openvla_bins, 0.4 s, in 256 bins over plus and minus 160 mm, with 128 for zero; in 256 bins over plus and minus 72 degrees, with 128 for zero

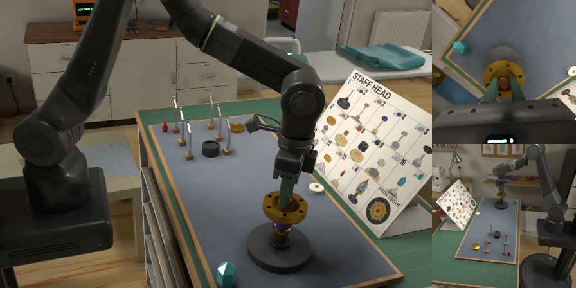R 143 108 862, -5 87 50, 35 -45 82, 25. Base. Camera 1539, 4 -87 -50

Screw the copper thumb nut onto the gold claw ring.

129 129 127 128 128 128 1 128 128 128
